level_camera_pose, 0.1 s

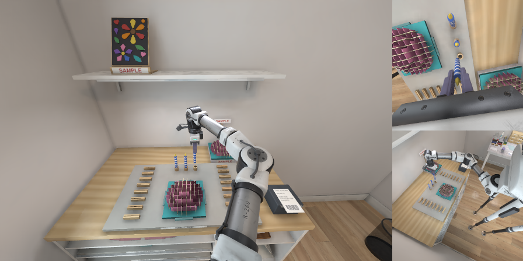R -8 464 603, 1 100 1, -4 -1 100, 15. Base. Camera 653, 0 49 87, 100 0 0
R498616401501600501496499600015 B500500500

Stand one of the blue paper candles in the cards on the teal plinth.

R496608391500600500496500600013
